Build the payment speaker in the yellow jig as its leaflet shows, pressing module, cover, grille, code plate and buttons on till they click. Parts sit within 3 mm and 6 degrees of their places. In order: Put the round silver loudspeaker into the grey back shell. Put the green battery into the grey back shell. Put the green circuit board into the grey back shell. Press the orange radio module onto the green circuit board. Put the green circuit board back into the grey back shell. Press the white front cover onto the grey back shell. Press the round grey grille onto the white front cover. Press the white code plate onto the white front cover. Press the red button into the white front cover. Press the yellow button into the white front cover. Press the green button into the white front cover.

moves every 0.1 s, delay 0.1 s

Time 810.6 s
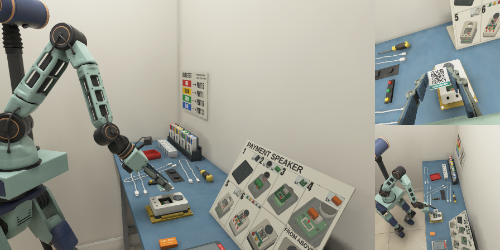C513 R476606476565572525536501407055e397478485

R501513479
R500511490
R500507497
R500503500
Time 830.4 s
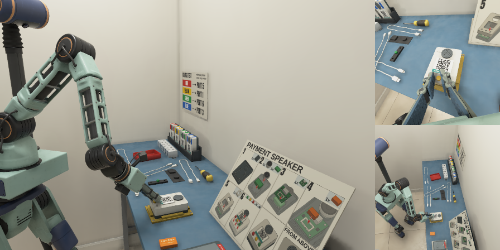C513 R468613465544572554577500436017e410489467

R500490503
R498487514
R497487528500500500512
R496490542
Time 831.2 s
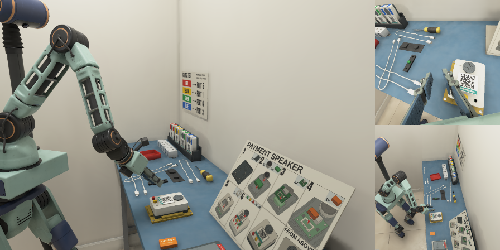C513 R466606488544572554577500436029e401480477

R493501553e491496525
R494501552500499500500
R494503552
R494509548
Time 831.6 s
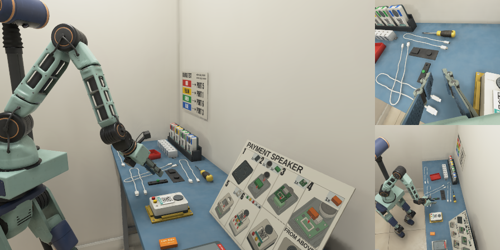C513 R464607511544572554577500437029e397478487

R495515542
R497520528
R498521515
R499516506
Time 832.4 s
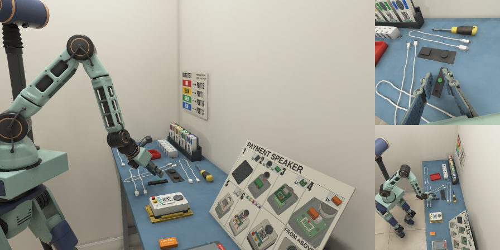C513 R463617530544572554578500437029e403485499

R500505499
R500509499
R500510499
R500508499
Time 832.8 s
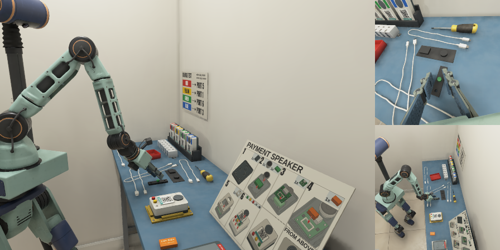C513 R463619530544572554578500437029e404487499

R500507500
R500505500
hold
R500500500
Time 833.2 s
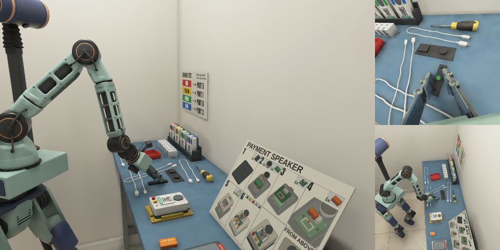C513 R463622530544572554578500437029e406489500

R500500500500500501471
hold
hold
hold
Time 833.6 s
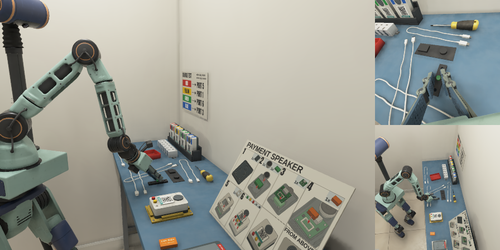C513 R463622530543572554578500437013e406489500

hold
hold
hold
hold
R500494500
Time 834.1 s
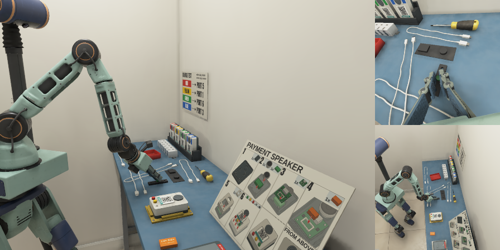C513 R463622530543572554578500437011e406489500

R500487499
R501477496
R502470490
R504468477
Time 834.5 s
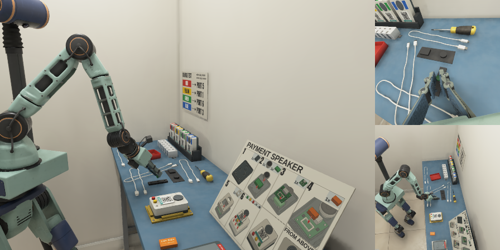C513 R463615528543572554578500437011e402485498

R505472464
R506481454
R507491450500500500500
R508497448e507502482
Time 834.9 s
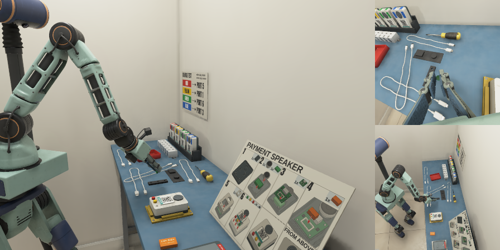C513 R465605512543572554578500437011e395477487

R507500447e510505483
R507500447e512507482
R507500447
R507501448
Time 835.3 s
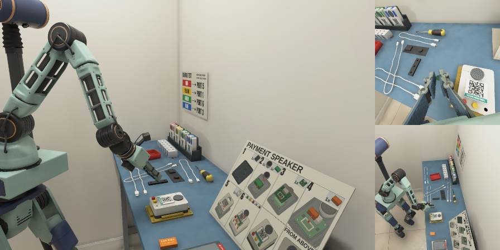C513 R467604489543572554578500437011e399478479

R507502448500501499500
R507503452
R506505456
R504508466
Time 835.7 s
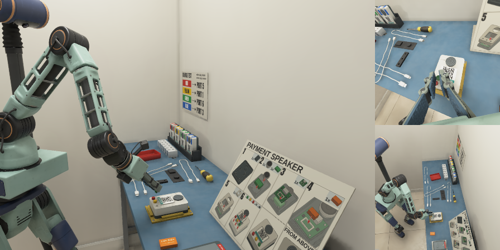C513 R469605467544572554577500437011e404483469

R503511477
R502511488
R501508497
hold
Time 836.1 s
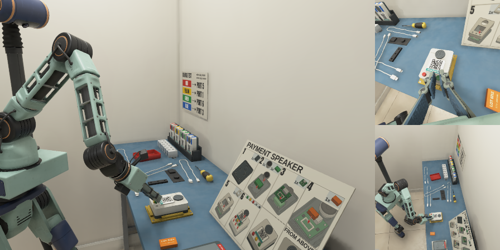C513 R470609458544572554577500437011e409488463

R500501500
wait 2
R500501501
hold
R500502501
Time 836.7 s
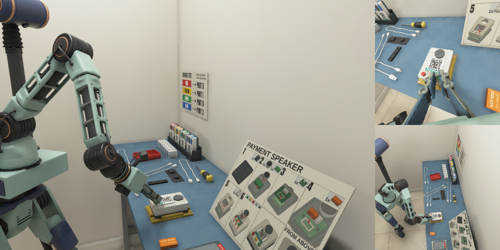C513 R470610458544572554577500436011e409489463

R500504501
R501505502
R501505501
R500505500
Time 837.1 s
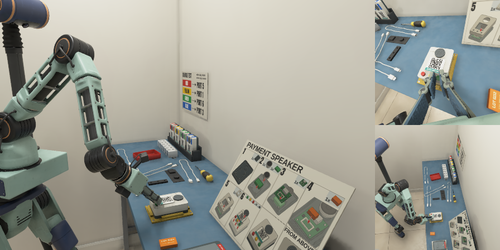C513 R470612459544572554577500436011e410490463

R500506500
R500506500
R500508500
R500510500
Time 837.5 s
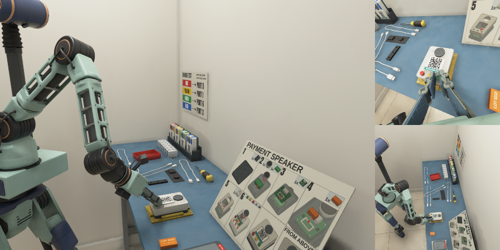C513 R470613459545571554577500436011e411491462

R501501500
hold
hold
R500501501
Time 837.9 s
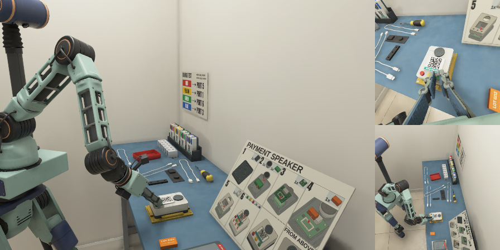C513 R470613459544572554577500436011e411491462

hold
hold
R500501501500500501514
R500501501500500501505
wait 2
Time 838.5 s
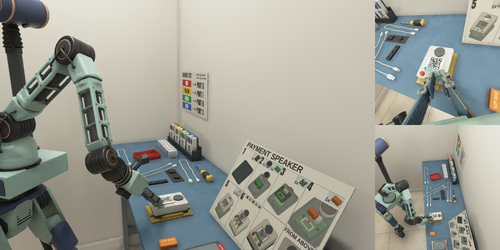C513 R470613459544572553577500436019e411491463

hold
hold
R500489500
R500477500
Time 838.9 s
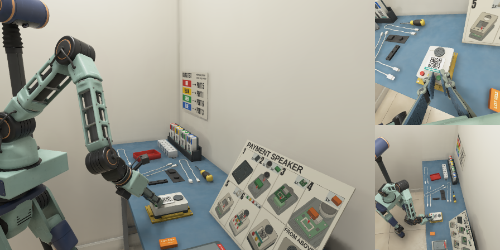C513 R470613459544572554577500436017e411491463

R500466500
R500460500500499500540
R500462500500499500540
R500468500500500500540
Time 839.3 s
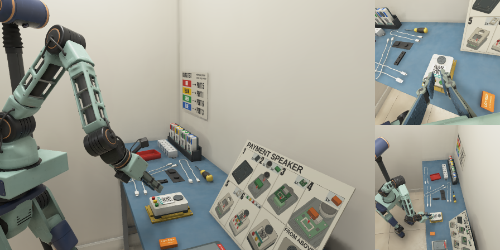C513 R470598459544572553577500437022e403482465

R500476500501500500540
R500484500501500500540
R501493500500500500540
R501498500500500500540
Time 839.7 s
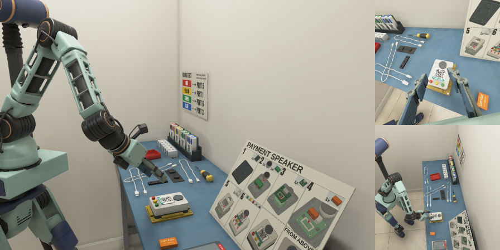C513 R470588459544572554577500436057e396477467

R500500500500500500540
R500500500500500500540
R500500500500500500540
R500500500500500500540
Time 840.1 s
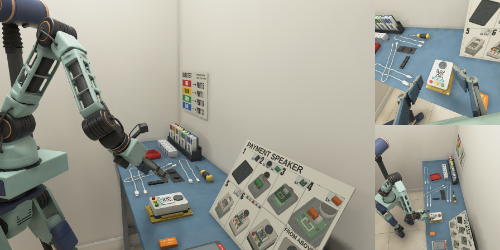C513 R470588459544572553577500436090e396477467

R500500500500500500540
R500500500500500500527
hold
hold
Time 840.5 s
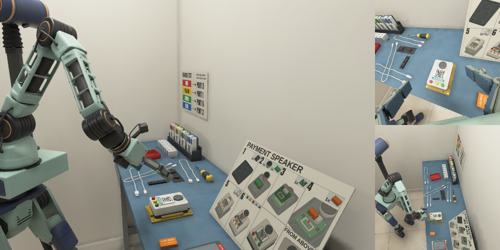C513 R470588459544572553577500436138e396477467

hold
hold
hold
hold
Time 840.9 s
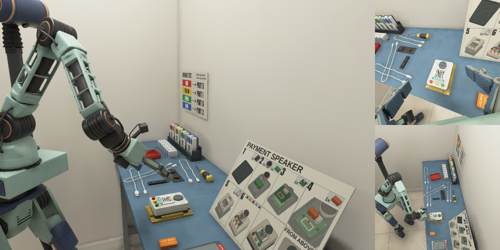C513 R470588459544572554577500436138e396477467

hold
hold
hold
hold
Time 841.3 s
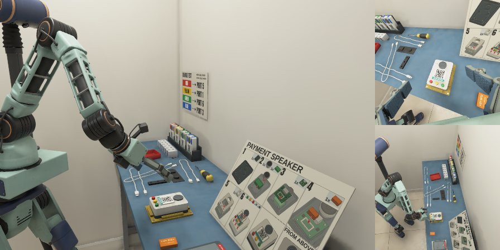C513 R470588459544572554577500436138e396477467

done
